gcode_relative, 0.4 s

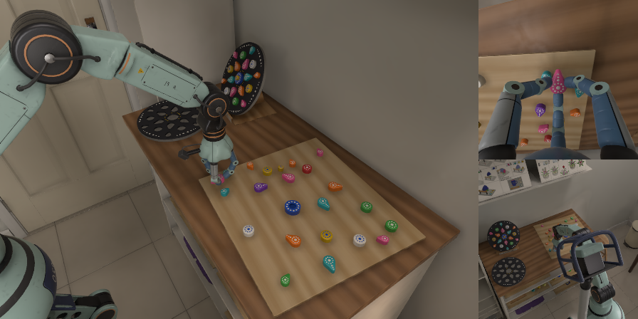R 548 -49 62, 0 -1 -100, 67 74 -1, 21, tips 0 -19 145, 16 10 145, -15 9 145. Base. Camera 241 -664 721, 39 64 -66, 83 -56 -5

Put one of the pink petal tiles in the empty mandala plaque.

G91 G1 X-0.1 Y112.5 Z-0.3 A0.0 B0.0 C2.1 S5.9
M100 (thumb) 0.0 1.1 -0.1
M100 (index) -0.1 -1.1 -0.1
M100 (middle) 0.8 -0.4 -1.1
